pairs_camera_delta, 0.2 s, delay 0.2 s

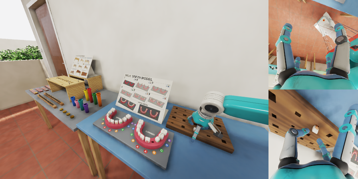R 351 202 500, 18 71 68, -77 -33 54, 33, tips 0 -23 123, 95 0 110, 0 23 124, -94 0 110. L -230 -161 86, 0 92 39, 88 -19 44, 126, tips 0 73 123, 73 0 123, 0 -73 123, -73 0 123. Base. Head -29 23. Camera 1250, 0 -92 -39

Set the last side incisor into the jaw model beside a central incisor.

R: position x=+0 y=-2 z=-1 rotation rx=-2.0 ry=+13.3 rz=+10.8 grip=+1 thumb thumb_x=+0 thumb_y=+0 thumb_z=+0 index index_x=+1 index_y=+0 index_z=-1 middle middle_x=+0 middle_y=+0 middle_z=+0 ring ring_x=-2 ring_y=+0 ring_z=-2 | L: position x=+0 y=+0 z=+0 | base forward=+0 left=+0 turn_left=+0.0
